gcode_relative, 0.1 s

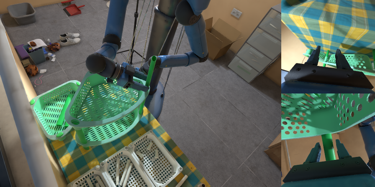R 405 283 356, -61 67 -41, -74 -67 1, 50. L 310 106 83, 61 -28 -74, 28 95 -13, 50. Base. Camera 805 532 922, -49 -32 -81, -68 72 13

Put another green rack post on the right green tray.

G4 P0
